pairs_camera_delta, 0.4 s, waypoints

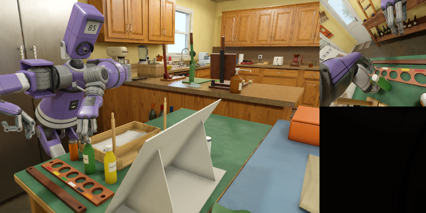R -435 91 611, -1 97 26, 77 -16 61, 76, tips 15 1 124, 23 92 125, 6 92 125, -10 40 66. L -246 103 720, -1 97 25, -3 -25 97, 42, tips 15 -19 125, 24 -75 125, 6 -75 125, -10 -40 66. Base. Camera 424, 1 -97 -26

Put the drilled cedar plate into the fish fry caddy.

R: thumb thumb_x=+0 thumb_y=+0 thumb_z=+0 index index_x=+0 index_y=+0 index_z=+0 middle middle_x=+0 middle_y=+0 middle_z=+0 ring ring_x=+0 ring_y=+0 ring_z=-1 | L: position x=+0 y=+9 z=+2 grip=+1 thumb thumb_x=+0 thumb_y=+0 thumb_z=+0 index index_x=+0 index_y=+0 index_z=+0 ring ring_x=+0 ring_y=+0 ring_z=-1
